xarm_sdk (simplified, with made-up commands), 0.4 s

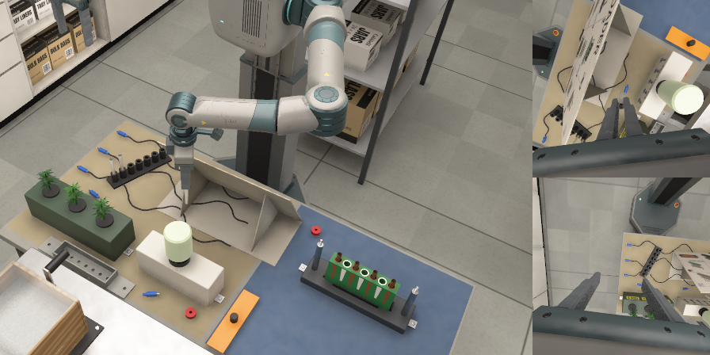R 495 -324 439, 0 0 -100, 0 100 0, 90. L 622 163 243, 0 0 -100, 79 61 0, 12. Base. Camera 1415 825 1414, -59 -31 -74, -54 84 7
right.set_servo_cartesian([494.6, -324.1, 438.6, 180.0, -0.2, 180.0])
right.set_gripper_position(598)
left.set_servo_cartesian([622.0, 162.9, 243.3, -179.9, 0.2, 127.4])
left.set_gripper_position(78)
base.move(0.0, 0.0, 0.0)

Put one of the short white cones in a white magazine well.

right.set_servo_cartesian([494.6, -323.7, 438.6, 180.0, -0.2, 180.0])
left.set_servo_cartesian([611.2, 281.8, 251.3, -179.8, 0.3, 119.0])
left.set_gripper_position(62)
base.move(0.0, -0.1, 0.0)
